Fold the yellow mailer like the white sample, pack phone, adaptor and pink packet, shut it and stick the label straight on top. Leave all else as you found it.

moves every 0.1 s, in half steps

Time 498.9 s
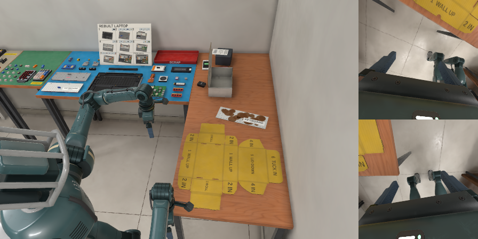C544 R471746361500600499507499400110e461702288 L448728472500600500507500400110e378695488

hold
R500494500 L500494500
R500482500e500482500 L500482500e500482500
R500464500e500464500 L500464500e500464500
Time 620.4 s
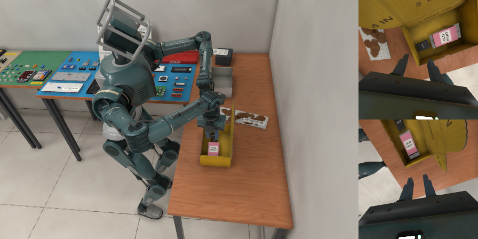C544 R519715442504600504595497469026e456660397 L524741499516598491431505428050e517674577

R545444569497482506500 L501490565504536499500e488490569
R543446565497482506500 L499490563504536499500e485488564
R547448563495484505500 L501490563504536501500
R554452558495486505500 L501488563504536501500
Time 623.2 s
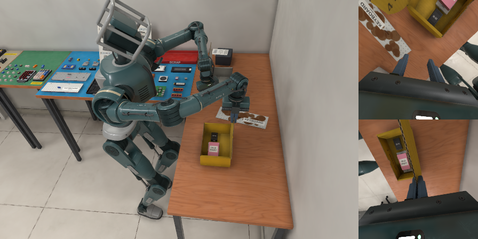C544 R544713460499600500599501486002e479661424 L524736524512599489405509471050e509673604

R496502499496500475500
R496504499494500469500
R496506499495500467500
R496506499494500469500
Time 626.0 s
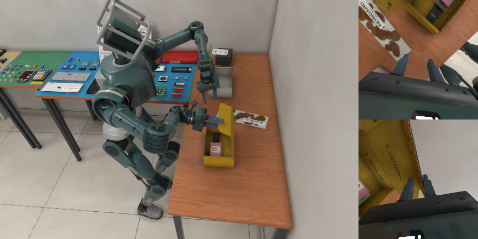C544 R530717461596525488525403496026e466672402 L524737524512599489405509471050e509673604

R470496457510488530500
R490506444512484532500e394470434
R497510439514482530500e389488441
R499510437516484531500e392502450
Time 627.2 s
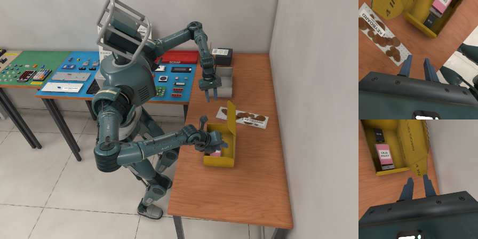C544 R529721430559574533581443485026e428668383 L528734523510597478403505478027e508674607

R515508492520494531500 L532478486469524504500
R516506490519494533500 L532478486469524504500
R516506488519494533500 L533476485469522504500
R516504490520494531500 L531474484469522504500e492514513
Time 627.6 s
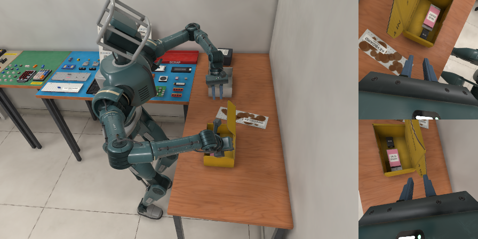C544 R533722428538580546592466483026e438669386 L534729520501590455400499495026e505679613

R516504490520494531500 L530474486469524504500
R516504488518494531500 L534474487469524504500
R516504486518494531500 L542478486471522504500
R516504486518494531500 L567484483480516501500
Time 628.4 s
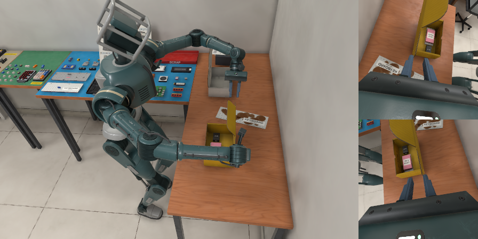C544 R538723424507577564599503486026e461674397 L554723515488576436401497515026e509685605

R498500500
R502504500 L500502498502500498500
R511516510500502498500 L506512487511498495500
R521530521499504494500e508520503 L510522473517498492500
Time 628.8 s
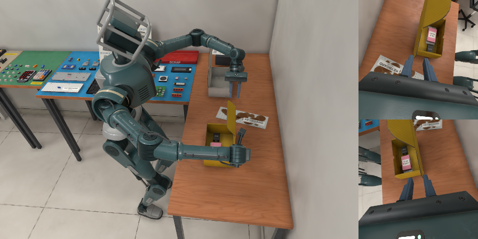C544 R539725425509576564599501485026e461675397 L554725513491580440401499514026e510684604

R518536527e508522503 L511532467517498492500
R512534526e505518505 L505538468511498495500
R504528525 L499534476
R503522519 L498528484
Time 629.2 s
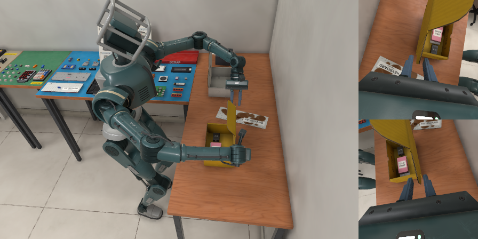C544 R542732430510577563599500484026e462679398 L555732507493584446401500513026e513684597

R503512510 L499514492
hold
hold
R500498500500500498474 L500500500500500500474
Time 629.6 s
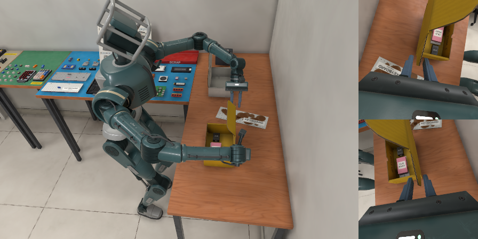C544 R542733431510577563599500484026e463680398 L555733507493584446401501513026e513685596

hold
R498500500500500500500
hold
hold
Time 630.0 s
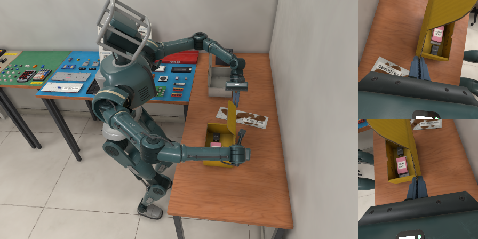C544 R542733431511577563599499484002e462680398 L555733507493584446401500513002e513685596

hold
L500500500500498500500
R496500499500514500500 L496500499500486500500
R490500501500528500500 L490500501500472500500
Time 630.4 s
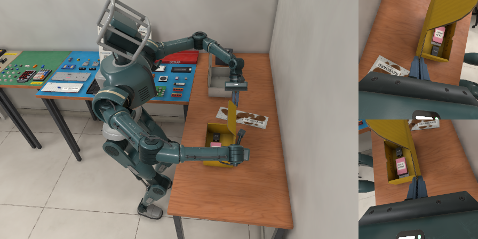C544 R541733431515577563597499477002e461679397 L555733507497584445400501506002e513685597

R486500502500536500500 L484500500500464500500
R485500504500536500500 L484500500502462502500e491474519
R487500504500536500500 L484500500502462502500
R487500504500536500500e460478480 L484502500502464502500
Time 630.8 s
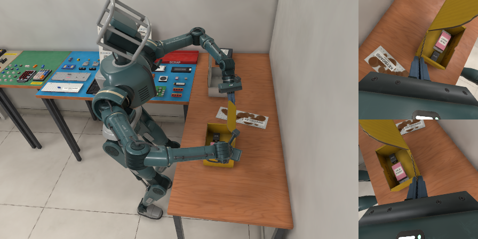C544 R538733433531576557588499452002e450677390 L551733506513583446402501478002e511681602

R489500506498538500500 L486502498502464502500
R489500506498538500500 L486502496502462502500
R489502506498538502500 L486502496502462502500
R491500507498538502500 L486502496501462504500
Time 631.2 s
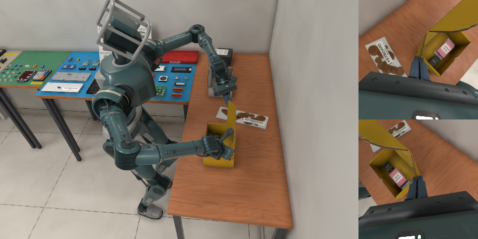C544 R536733435546576546571500430002e443672387 L548733505527583451412502453002e511677602

R491500507498536502500 L487502494501462504500
R491502507498536500500e488474500 L487504494501462504500
R491502509498538500500e495478503 L487504494502462502500
R493500509498538502500e499482504 L489504492501462504500
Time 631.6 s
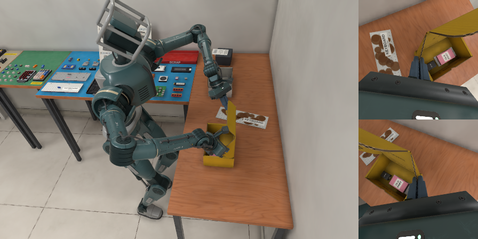C544 R534733437557576532550500413002e440667387 L546733503540583460428501431002e512675599

R495500509500538502500e505490505 L491504493501460504500
R496502512500538502500e512506504 L491504491501460504500
R496502512498538500500e514516502 L491504491502462502500
R494502513498540498500e518524503 L489506490500462500500
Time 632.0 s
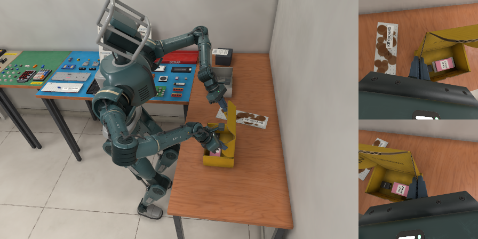C544 R532733440563576516524500403002e442667388 L543733501549582472449501414002e515674591

R494504513499538496500 L489506490498460500500
R496504514501538496500 L491506491498460500500
R496504514501538494500 L491508491498460498500
R496504514499538490500 L491510491497462495500
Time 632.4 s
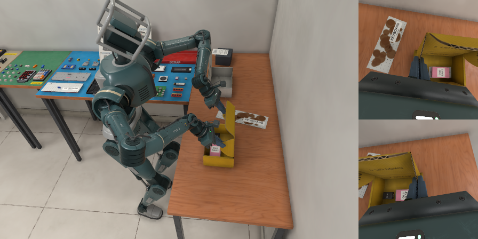C544 R531733443569572498497500400002e447671389 L541733498559579485475501403002e517675580

R492510513500532486500 L489514492495466491500
R488514510499526482500 L486518496496470487500
R484518510499520478500 L484522500495476481500e502514456
R483522508498516473500e519534509 L482526501494482475500e502518456
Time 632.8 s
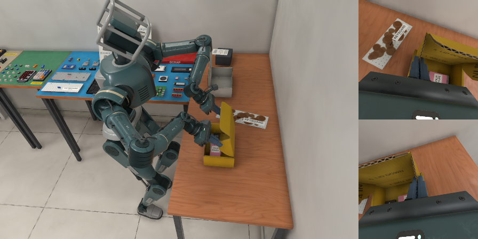C544 R528736446579560484479502402002e453677392 L538736496572569493492499400002e518677570

R479526505496510469500e513542506 L479530505492488471500e502524462
R479528503497504467500 L479532507492494469500
R480530501495500467500 L481534507494498469500
R480530499493498467500 L483534508496500469500
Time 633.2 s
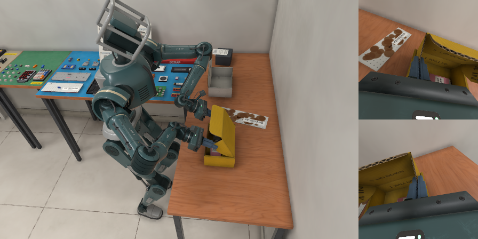C544 R524741447591536481478505403002e454688392 L533741497588547492493495400002e518683561

R482530499492496471500 L485534508498500471500
R484530498494496473500e488558502 L487532508498500473500e491534464
R488524496495496479500e482550499 L491526509499502480500e492524473
R493520495494496487500e480536497 L495520507502504486500
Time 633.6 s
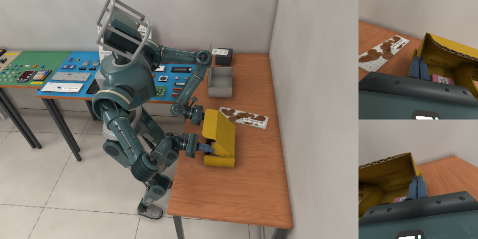C544 R521746447597515483483503402002e452700393 L530746497596527488489496401002e516689553

R497512495497498495500 L497512506503502494500
R498508498500500500500 L499508504502500500500
hold
hold
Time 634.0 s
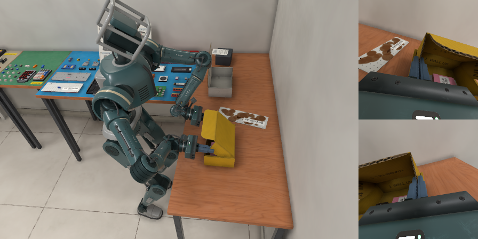C544 R521746447598513484484502401002e451702393 L530746498596524487488497401002e516690552

R498504498501500504512
hold
hold
R502502500
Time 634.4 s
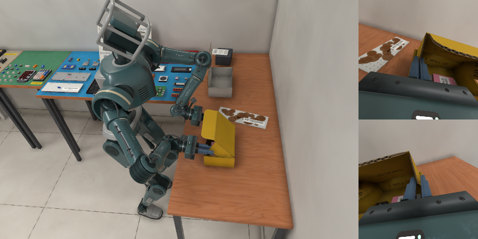C544 R520747446598514484483502401014e451702393 L530746498596524488488497401002e516690552

R498500500
R470494500495496503500e468504483
R440488497489490508500e440498469
R454490485482488516500e436482466
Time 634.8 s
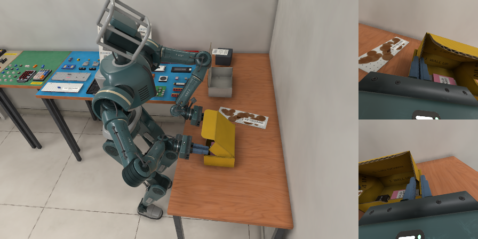C544 R512745446598518488488497401014e444702389 L530746498596524488488497401002e516690552

R489494476479486521500e442468469
R508496471478484525500
R509498469478484525500
R509498469478486525500
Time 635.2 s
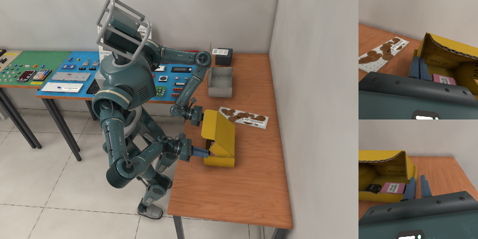C544 R513744440594533494501479402014e433694384 L530746498596524488488497401002e516690552

R509496469476486527540
R505488477478484525540
R504478486478480523540
R501470492481478521537e467472493
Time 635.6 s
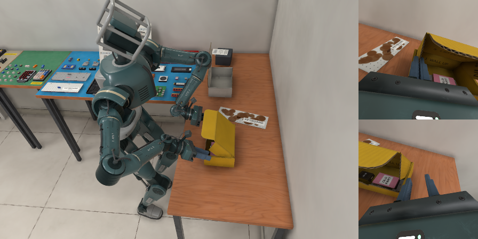C544 R514741436587549500519465408039e426685381 L530746498596524488488497401002e516690552

R501466494481478521500e464480495
R499464496481476521500e476476497 Le502500502
R501464496481476521500
R501464496481476521500
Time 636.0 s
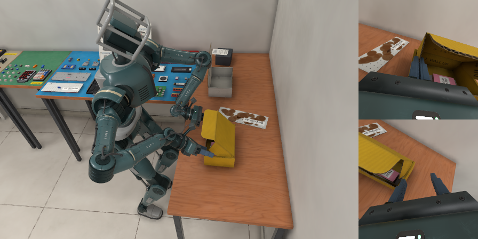C544 R514733435578562507540458419062e420679381 L530746498596524488488497401002e516690552

R498464498480476523500
R496466497481476521500e503478505
R498466498481476521500e508480503
R498464498481476521500
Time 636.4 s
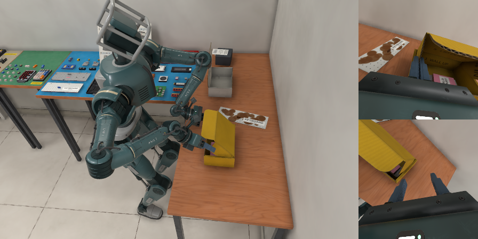C544 R514725434566574510560455434062e420674381 L530746498596524488488497401002e516690552

R498464502481476521500
R502474527483474522500
R510482556487472520500
R517492581489470519500
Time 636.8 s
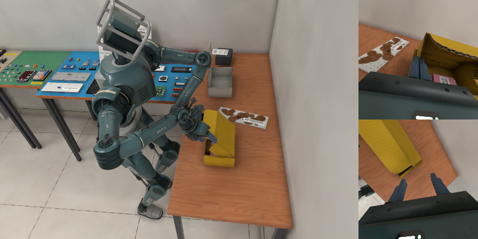C544 R515720442552584512578458453062e429666384 L530746498596524488488497401002e516690552

R518498598491470519500e597450544
R519500606491470519500e603452557
R521498606491470519500e600462565
R519500604493470519500e595474570
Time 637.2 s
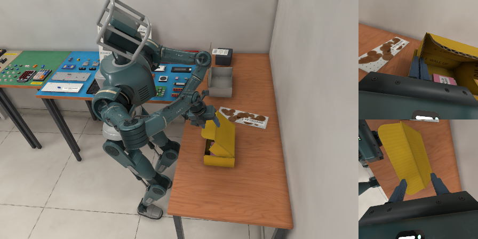C544 R519720464536592516592468475062e451656396 L530746498596524488488497401002e516690552

R518500600493470517500e586484573
R513500566496480512500e553492550
R504500525e519498519
hold
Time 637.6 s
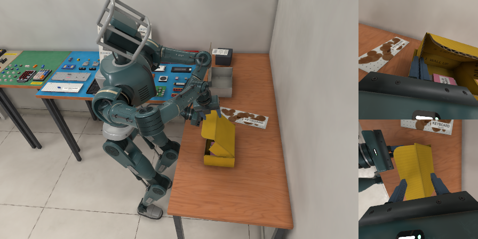C544 R521719475527595517596475487062e463654406 L530746498596524488488497401002e516690552

hold
hold
hold
R502500498
hold
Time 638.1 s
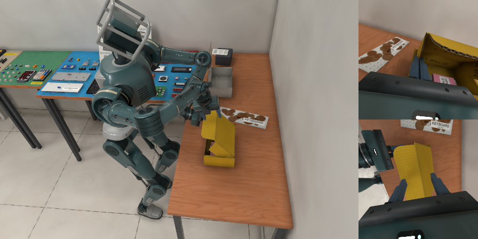C544 R521719474528594518596474487062e463654406 L530746498596524488488497401002e516690552

hold
hold
R502512500500502500500
R504526503
R504532503498502500500
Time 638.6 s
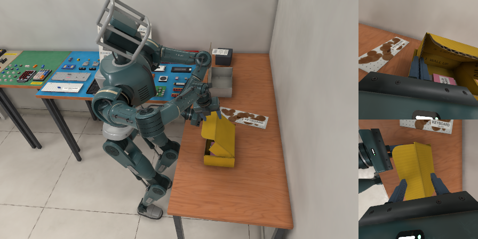C544 R521722475528594517596474486062e464655406 L530746498596524488488497401002e516690552

R502528502 L500506502499500504512
R502516502500502500500
hold
hold
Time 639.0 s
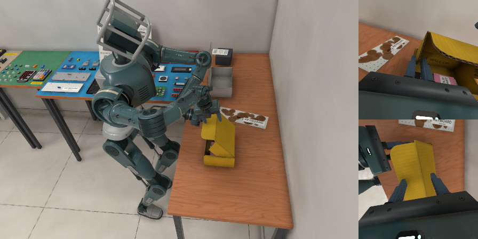C544 R522726475528595516595474485062e465656407 L530747498596526487488497401014e516690552

L498498502502500500500
L476488513510506501500
L456478524516512504500
L472484528523514509500
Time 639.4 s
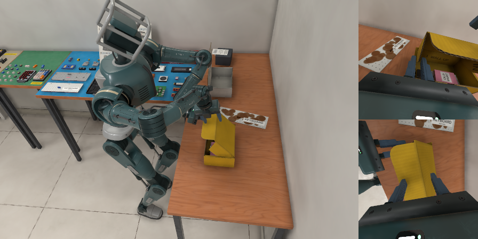C544 R522726475528595517595474485062e465656407 L525745500595528485484503401014e517688554

Re500502500 L502494529529514512500e506450529
R500502500 L516500529532512515500
L518500529532512517486
L520500527532512517500
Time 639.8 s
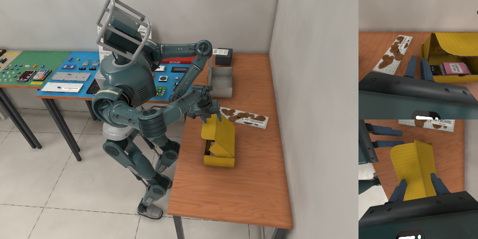C544 R522726475528595517595474485062e465657407 L527744506589542484473522406013e518677561

L521500523530514516500
L522500513526520518500
L526500502522524517500e495474562
L529502496520526517500e496498572
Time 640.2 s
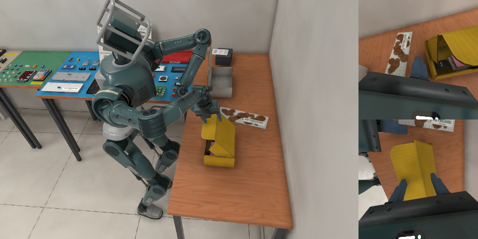C544 R522726475528595517595474485062e465657407 L532744509581556482457535417000e517669572

L529502494518528517500e493494564
L529500494518528517500e491484551
L529500494518528517500e490488543
L529502496520528517500e489484531
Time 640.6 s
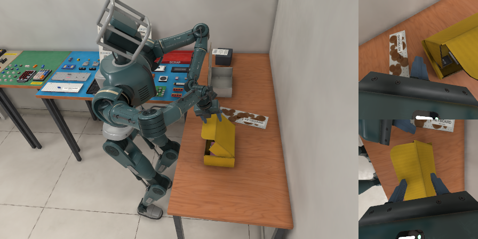C544 R522726475528594517595474485062e465657407 L538744509568569475437539433000e515667584

L529502496520528517500e491476521
L529500496520528517500e493486517
L529500496518528517500e494490511
L529502498518528517500e495490503
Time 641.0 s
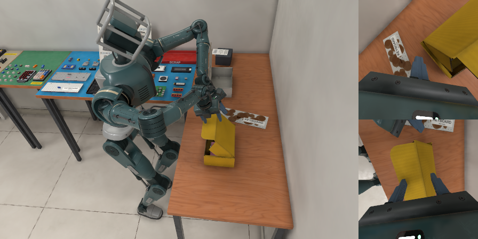C544 R522726475528595516595474485062e465657407 L545745508553580473420538454000e513664588

L529500496518528517500e500500500
L529498496520528517500e503502492
L527502494517528519500e504502484
L527508480509530520500e507512477
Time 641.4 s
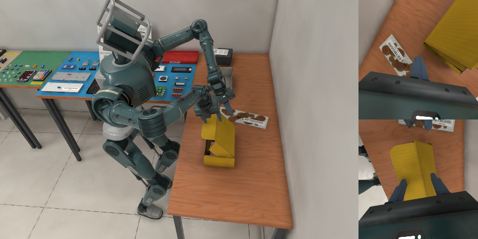C544 R522726475528595516595474485062e465656407 L551745507537590476408531476000e514663586

L529512464501532520500e512528471
L529514456497530522500
L528514449495530521500
L528516449493530521500
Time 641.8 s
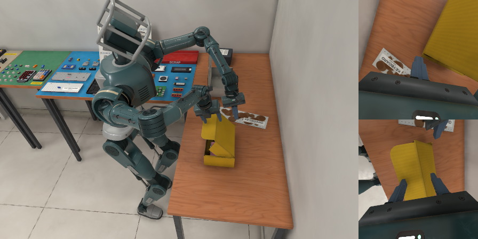C544 R522726475528595516595474485062e465657407 L557748498515594469401515497000e517672578

L526518447493528523500
L519528438493524523500
L507538426495520520500
L491550420498510516500
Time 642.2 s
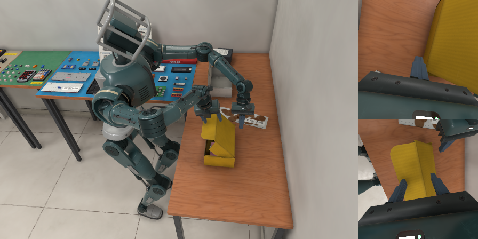C544 R522726475528595516595474485062e465657407 L561754485492593464401498515000e518686561

R500500500 L481552422500502514500
L485536451
L496512483
hold
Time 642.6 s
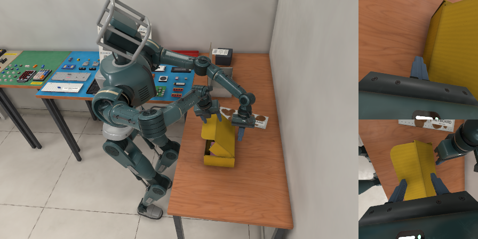C544 R522726475528595517595474484062e465657407 L558761474486592464402491516000e514694546

hold
L502500500
hold
R500506500 L494500501
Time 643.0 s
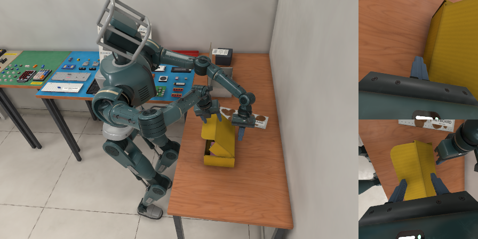C544 R522726475528595517595474485062e465657407 L558761475486592464402492516000e514694547

R502514502 L481500503502502500500e505488519
R501524504500502500500 L477500507e509484522
R499534504
R498540502e510514503
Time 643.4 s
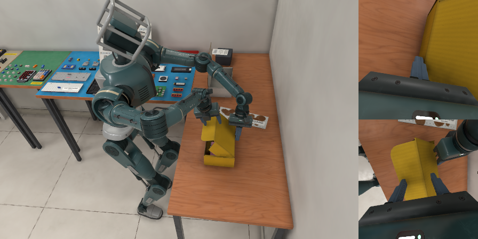C544 R522731475528595516595475484062e466658407 L554761475486593465402492517000e516691550

R502542500e510512503
R508542499
R512540498
R517534496
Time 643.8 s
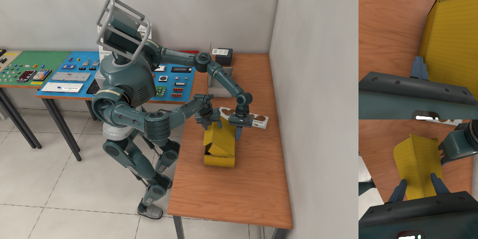C544 R523739475528595516595475484062e469662408 L554761475486592465402492516000e515691550

R517530496
R515528496
R508532497500500500500
R502534498501500508500
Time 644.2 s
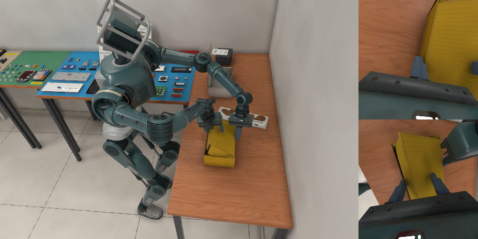C544 R524745475526595517596476484063e471665409 L554761475486592465402492517000e515691550

R498532500503500521500
R494526501504500529497
R486526502506500531509e514520512
R479526503504500525523
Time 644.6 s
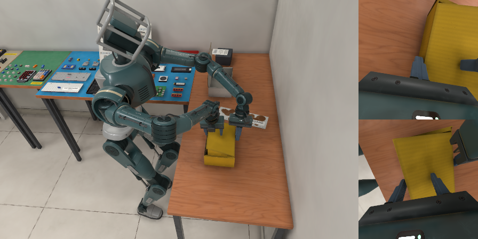C544 R523750475509598520598495483067e473670411 L554761475486592465402492517000e515691550

R477526503
R484524502
R492522501
R496520499
